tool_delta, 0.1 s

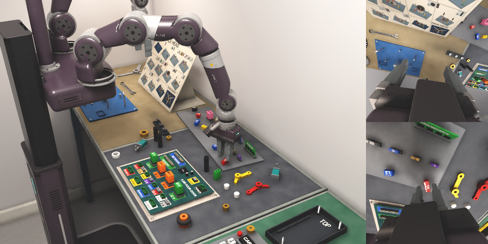R 129 798 1199, -1 100 1, 77 1 -64, 27. L -194 558 1688, 0 100 0, 51 0 -86, 94. Base. Camera 846, -1 48 88, 100 3 0

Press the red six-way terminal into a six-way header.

R501500513500500500500 L500500500 B500500500
